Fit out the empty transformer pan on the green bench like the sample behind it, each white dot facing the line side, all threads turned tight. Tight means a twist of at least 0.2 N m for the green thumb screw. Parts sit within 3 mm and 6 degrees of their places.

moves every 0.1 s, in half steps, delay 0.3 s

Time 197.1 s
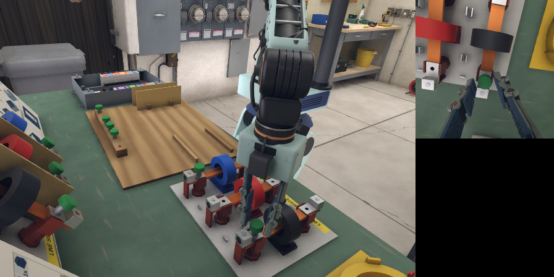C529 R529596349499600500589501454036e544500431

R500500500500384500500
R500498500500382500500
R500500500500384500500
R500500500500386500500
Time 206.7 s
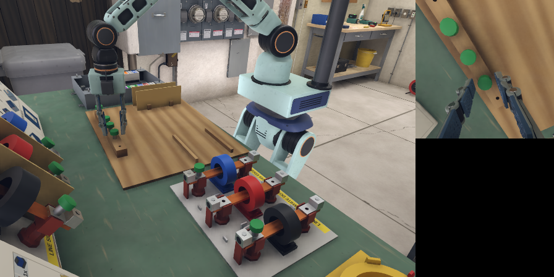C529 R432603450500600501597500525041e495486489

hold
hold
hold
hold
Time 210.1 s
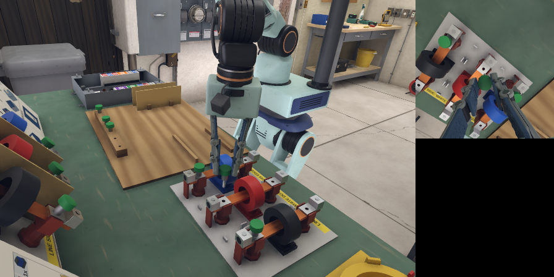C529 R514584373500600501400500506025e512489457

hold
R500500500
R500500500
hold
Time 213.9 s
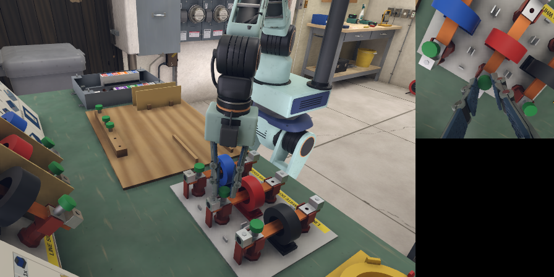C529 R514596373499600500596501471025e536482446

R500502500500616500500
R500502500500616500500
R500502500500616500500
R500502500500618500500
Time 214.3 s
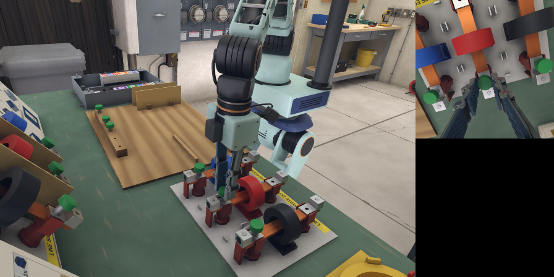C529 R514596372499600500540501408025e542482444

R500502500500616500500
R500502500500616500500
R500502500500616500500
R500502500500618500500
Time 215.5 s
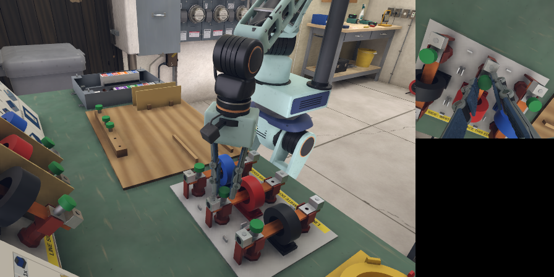C529 R514596372499600500405499532025e560487437

hold
hold
hold
R499498498500494500500
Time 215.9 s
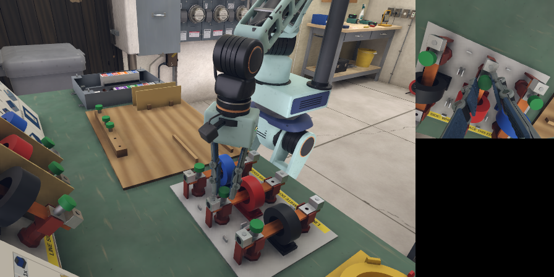C529 R514596372499600500406499533028e560487437

R500496500500466500500
R501494502500432500500
R499496503500406500500
R500498500500390500500
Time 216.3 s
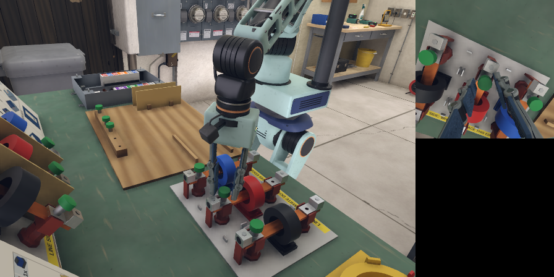C529 R514596372499600500404499529035e560487437

R499500498500384500500
R500500500500384500500
R500498500500384500500
R500498500500384500500
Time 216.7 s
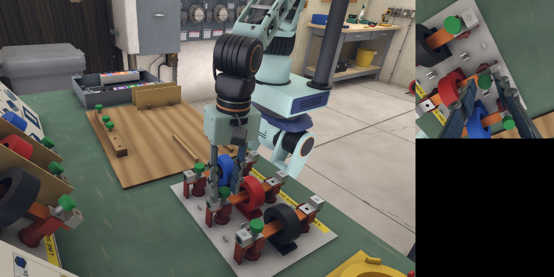C529 R514595372499600500409500458035e555484439

R500500500500384500500
R498502501500384500500
R500500500500384500500
R500500500500384500500
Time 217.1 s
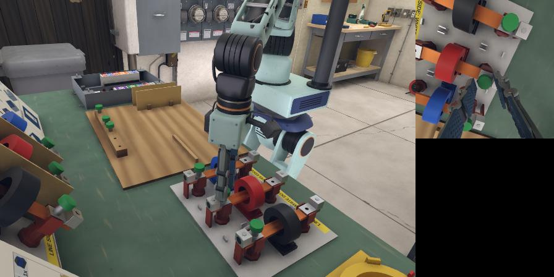C529 R514595372499600500473500404035e549483442

R500500500500386500500
R500500500500384500500
R500500500500382500500
R500500500502384499500
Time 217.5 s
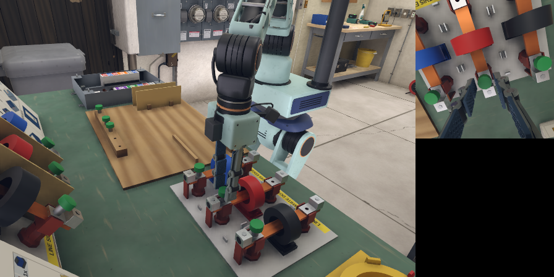C529 R514595372499600500556501417035e542482444

R500500500502384499500
R500500500500384500500
R500500500500382500500
R500500500500384500500
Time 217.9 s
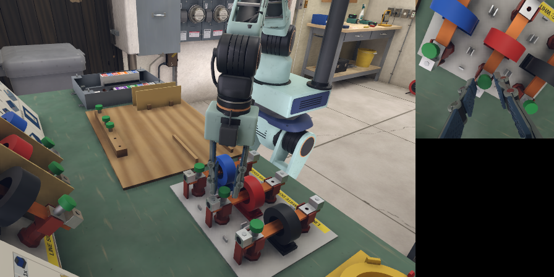C529 R514595372499600501599501489035e535483446

R500500500500386500500
R501500502500384500500
R500500500500384500500
R500502500500382500500
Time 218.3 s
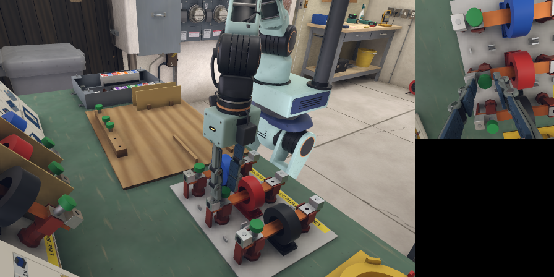C529 R514595372499600501572500569035e529484449

R500502500500384500500
R500500500502384499500
R500500500502384499500
R500500500500386500500
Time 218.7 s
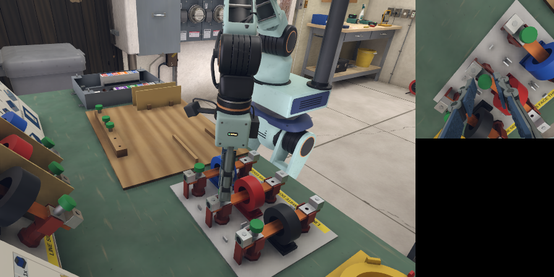C529 R514596372499600500493500600035e522486451

R500500500500384500500
R500500500500388500500
R500502500499412498500
R500500500499442498464
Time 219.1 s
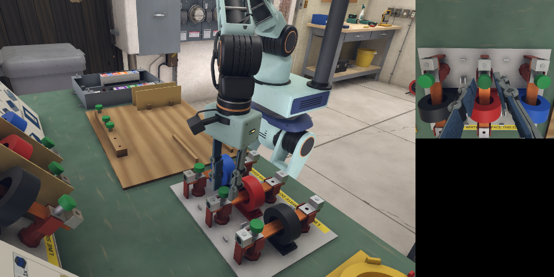C529 R514596373499600501420499560035e516490453

R500500500500472500500
R500500500500490500500
hold
hold
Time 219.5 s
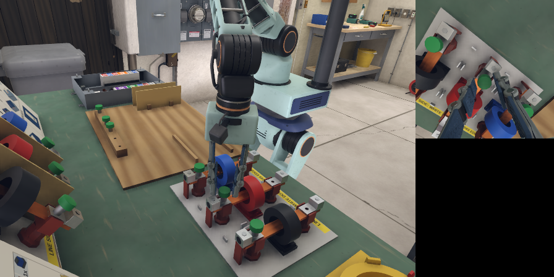C529 R514596373500600501400500507033e511493454

hold
R500500500500506500500
R500500500500536500500
R500500500500572500500
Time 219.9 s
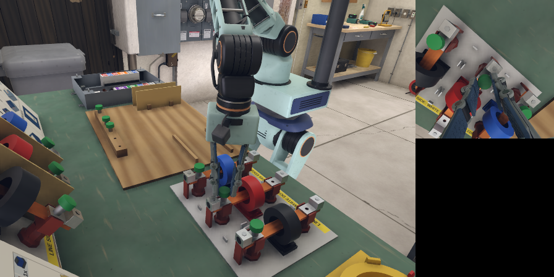C529 R514596372500600501400500505025e511493454

R500500500500598500500
R500500500500610500500
R500500500500616500500
R500500500500616500500
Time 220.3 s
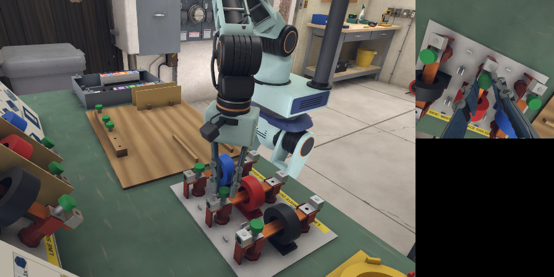C529 R514596372500600501408499540025e513492454

R500500500500618500500
R500500500500616500500
R500500500500618500500
R500500500500618500500
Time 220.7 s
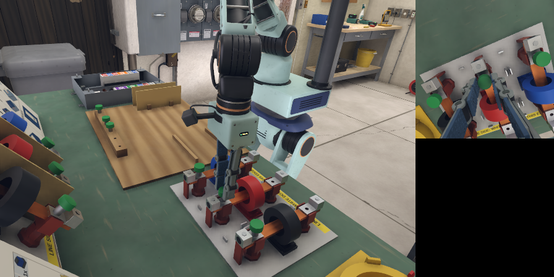C529 R514596372500600501470499595025e519488452

R500500500500616500500
R500500500500616500500
R500500500501614502500
R500500500501616502500
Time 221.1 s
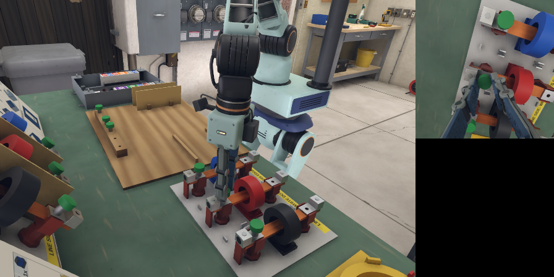C529 R514596372500600500554500584025e525485450

R500500500500618500500
R500500500500618500500
R500500500500616500500
R500500500500618500500
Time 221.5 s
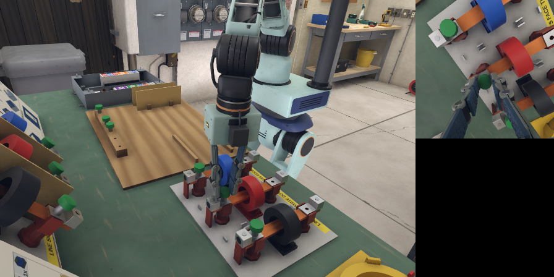C529 R514596372499600500599500514025e532483447

R500500500500616500500
R500500500500616500500
R500500500500616500500
R500500500500616500500
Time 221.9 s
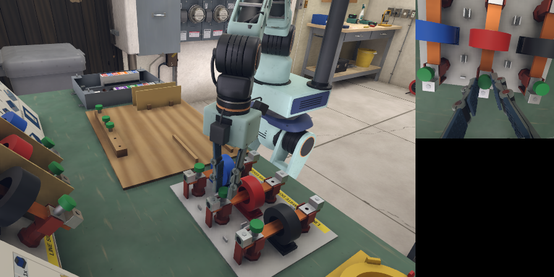C529 R514595372499600500574501433025e539482445

R500500500500616500500
R500500500500616500500
R500500500500618500500
R500500500501616502500
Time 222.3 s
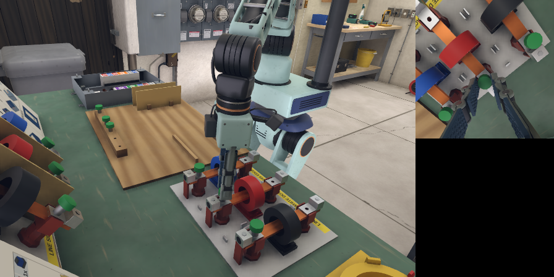C529 R514595372500600500497500400025e546482443

R500500500501616502500
R500500500500616500500
R500500500500616500500
R500500500500612500500
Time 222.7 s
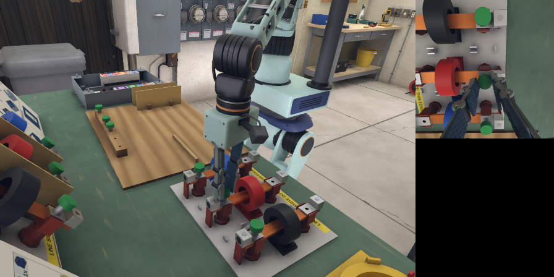C529 R514595372499600500422500438025e552484440

R500500500500588500500
R500500500500560500500
R500500500500530500500
hold
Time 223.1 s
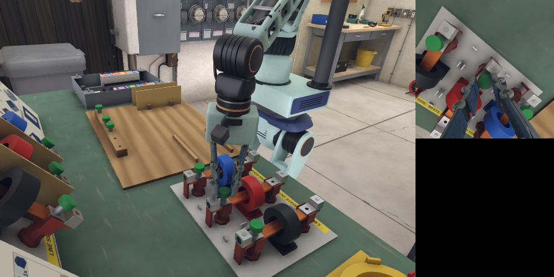C529 R514595372499600500401499516025e559486438

hold
R500500500500498500511
hold
hold
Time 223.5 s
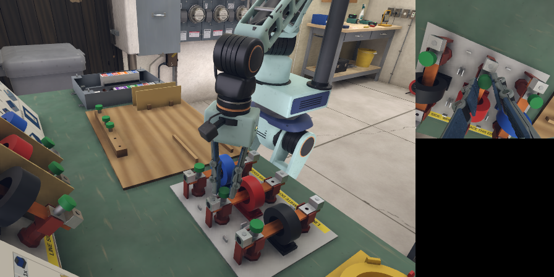C529 R514595372499600500406499535025e561486437

hold
R500500500500494500500
R500500500500466500500
R498500501500432500500
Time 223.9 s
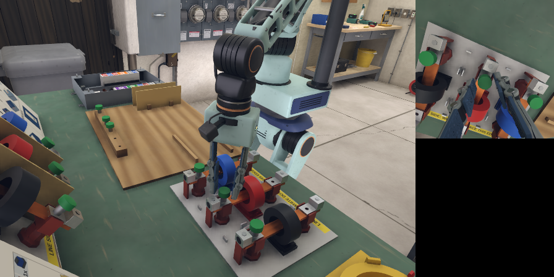C529 R514595372499600500406499534036e561486437

R498500501500406500500
R500500500500390500500
R500500500500384500500
R500500500500384500500
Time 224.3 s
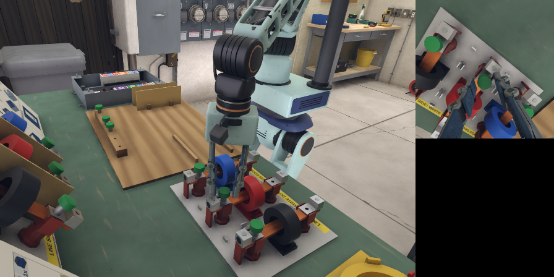C529 R514595372499600500400499500036e559486438

R500498500500384500500
R500498500500384500500
R500500500500384500500
R500502500500384500500
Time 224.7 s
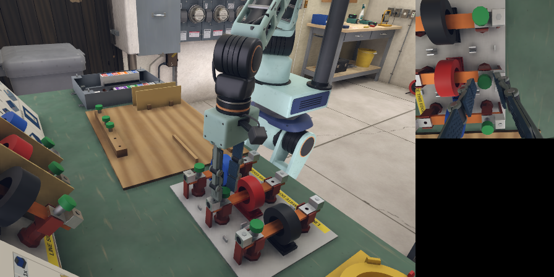C529 R514595372499600500435500424036e552484440

R500500500500384500500
R500500500500384500500
R500500500500384500500
R500500500500384500500
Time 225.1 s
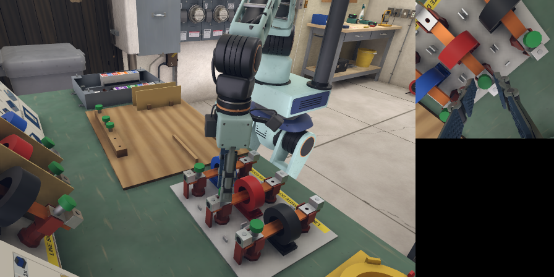C529 R514596372499600500516500401036e545482443

R500500500500384500500
R500500500502384499500
R500500500502384499500
R500500500500384500500
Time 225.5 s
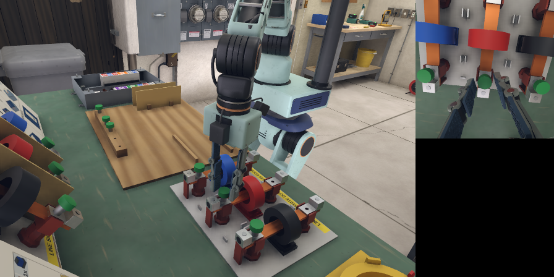C529 R514596372499600500585501448036e539482445

R500500500500384500500
R500500500500384500500
R500502500500384500500
R501500502500384500500
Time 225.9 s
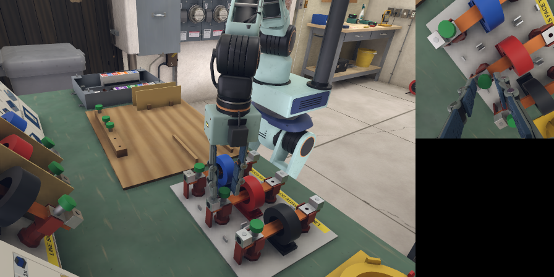C529 R514596372499600501595500532036e532483447

R500500500500384500500
R500500500500384500500
R500500500500382500500
R500500500500384500500
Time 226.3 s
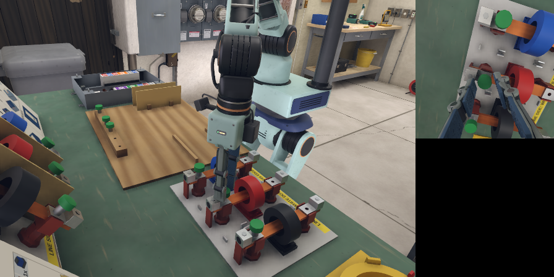C529 R514596373499600501537500593036e525485450

R500502500500384500500
R500500500500384500500
R500500500502386499500
R500500500500390500500
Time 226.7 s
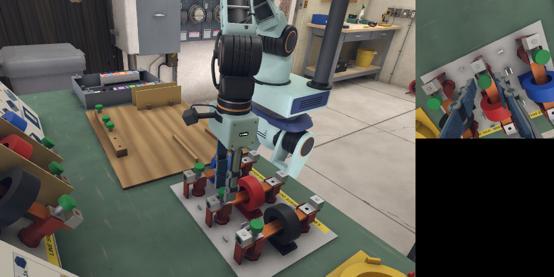C529 R514596372499600500453499588036e519488452

R498502501500414500500
R500500500500442500463
R502500499500470500500
hold
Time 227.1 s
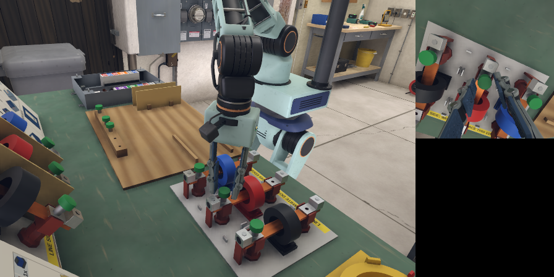C529 R514596373499600501403499525036e513492453

hold
R500498500500500500500
hold
hold
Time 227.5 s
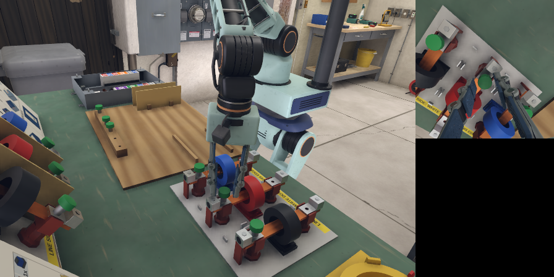C529 R514596373499600501400499506036e511493454

R500500500
R500500500500506500500
R500500500500536500500
R500502500500570500500
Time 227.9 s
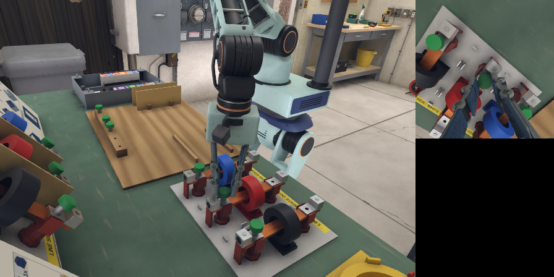C529 R514596373499600501400499506025e511493454

R500502500500598500500
R500502500500610500500
R500502500500616500500
R500502500500618500500
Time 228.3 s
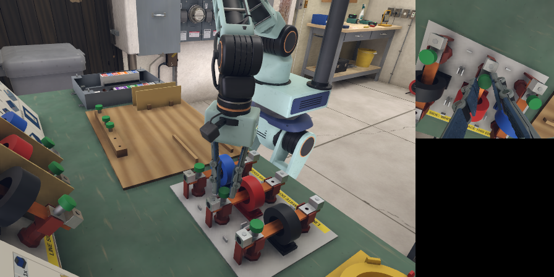C529 R514596372499600501409499541025e513492453

R500502500500616500500
R500502500500616500500
R500502500500618500500
R500502500500618500500
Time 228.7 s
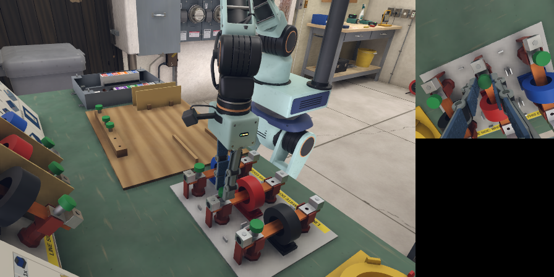C529 R514596372499600501471499596025e519488451

R500502500500618500500
R500502500501616502500
R500502500501616502500
R500502500501618502500
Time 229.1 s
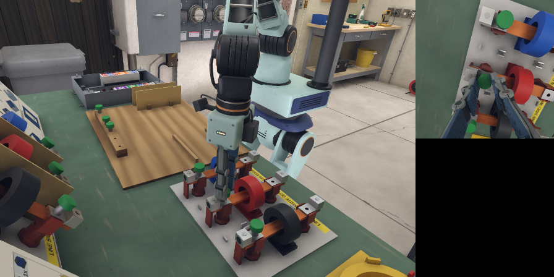C529 R514596372500600501554499584025e525485449

R500502500500616500500
R500502500500616500500
R500502500501616502500
R500502500501616502500
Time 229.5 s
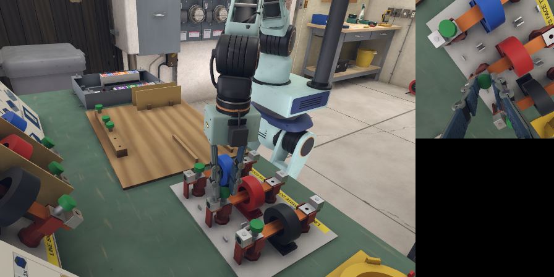C529 R514596372500600501599500512025e532483447

R500502500500616500500
R500502500500618500500
R500502500501616502500
R500502500500616500500
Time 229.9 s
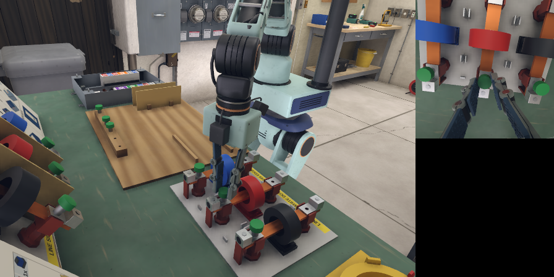C529 R514596372500600500574500432025e539482445

R500502500500616500500
R500502500500614500500
R500502500500616500500
R500502500501616502500
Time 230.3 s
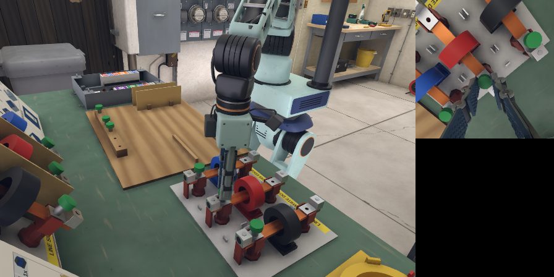C529 R514596372500600500495500400025e545482443

R500502500503616501500
R500502500502618499500
R500502500500616500500
R500502500500612500500
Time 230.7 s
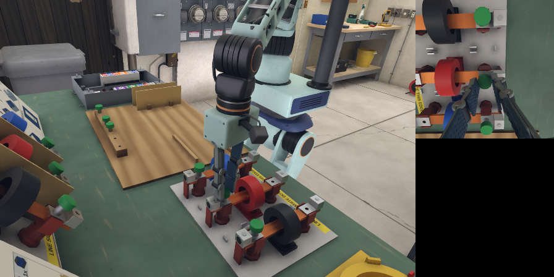C529 R514595372499600500421499438025e552483440

R500502500500588500500
R500502500500558500500
R500502500500530500500
hold
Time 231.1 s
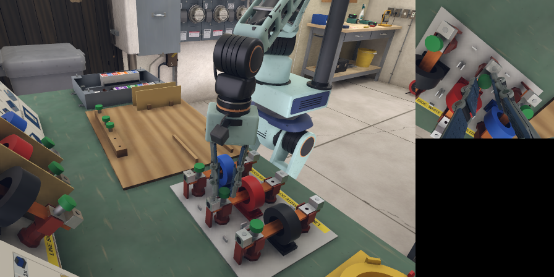C529 R514595372499600500401499516025e559486438

hold
R500502500500500500511
hold
hold
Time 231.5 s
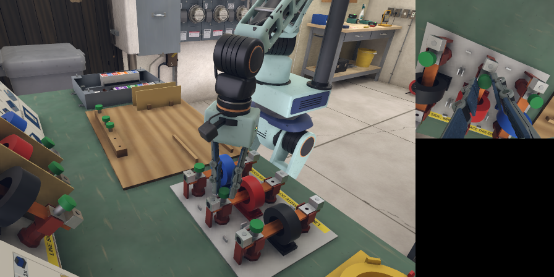C529 R514595372499600500406499535025e561487437

hold
R499498498500494500500
R499498498500464500500
R500500500500430500500
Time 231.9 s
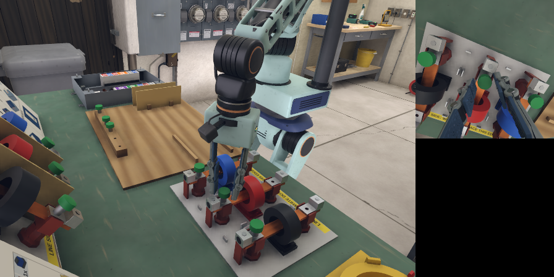C529 R514596372499600500406499535036e561487437

R498500501500404500500
R500500500500392500500
R500500500500384500500
R500500500500382500500
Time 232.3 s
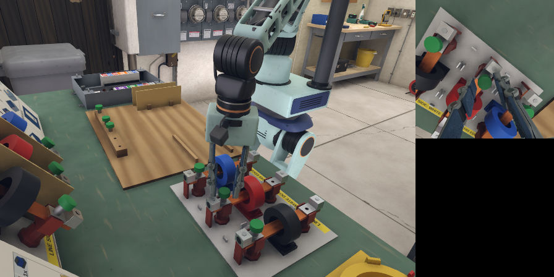C529 R514596372499600500400499501036e559486437

R500500500500384500500
R500498500500384500500
R500500500500384500500
R500500500502386499500
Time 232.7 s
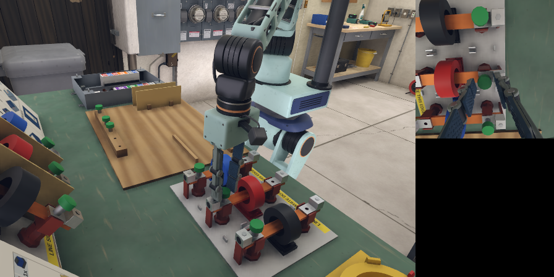C529 R514596372499600500434500425036e552484440

R500500500502386499500
R500500500500384500500
R499500503500384500500
R500500500500384500500
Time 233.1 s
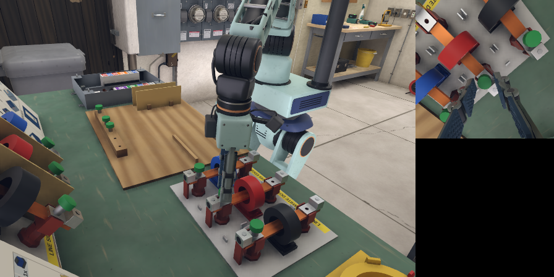C529 R514596372499600501515501401036e546483442

R500500500500384500500
R500500500500382500500
R500500500502382499500
R500500500502384499500
